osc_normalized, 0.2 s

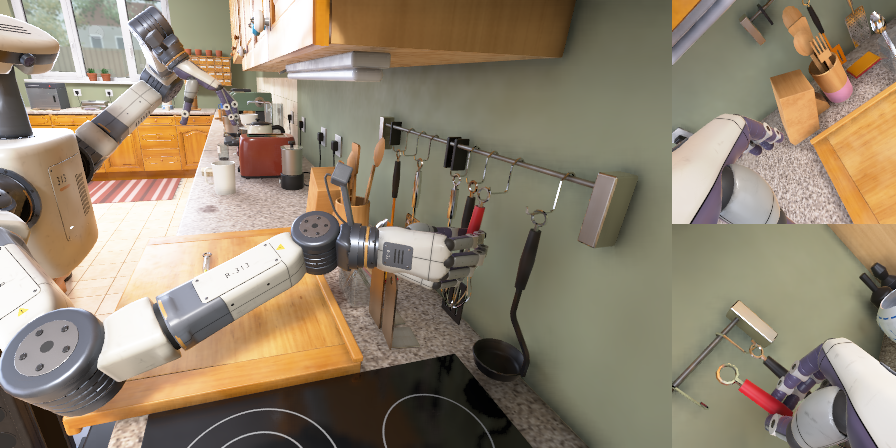R 787 -473 237, 98 20 -3, 21 -98 7, 9, tips 15 32 125, 20 57 125, 4 56 125, -13 51 121, -28 53 109. L 420 99 339, 0 0 -100, -100 0 0, 96, tips 15 12 123, 21 -106 124, 4 -106 125, -13 -107 122, -28 -104 102. Base. Camera 466 -865 439, 27 89 -37, 96 -28 3

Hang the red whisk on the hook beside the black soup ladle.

[0.044, 0.071, -0.009, 0.000, 0.000, 0.000, 1.00, 0.000, 0.000, 0.000, 0.000, 0.000, 0.000, 0.000, 0.000, 0.000, 0.000, 0.000, 0.000, 0.000, 0.000, 0.000, 0.000, 0.000, 0.000, 0.000, 0.000, 0.000, -1.00, 0.000, 0.000, 0.000, 0.000, 0.000, 0.000, 0.000, 0.000, 0.000, 0.000, 0.000, 0.000, 0.000, 0.000, 0.000, 0.000, 0.000, 0.000]
